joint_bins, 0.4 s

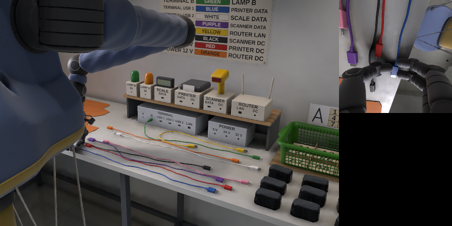R joints 83 6 -112 112 -65 -13 9, 489 161 3, -5 9 -99, -100 -8 5, 9, tips 0 -18 158, 15 12 159, -15 14 160. Torso joints 780. Base. Camera -550 -763 662, 85 39 -35, 42 -91 0

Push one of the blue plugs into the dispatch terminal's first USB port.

131 129 131 132 126 130 131 0 128 129 127 128 127 127 128 127 128 128 128 128 128
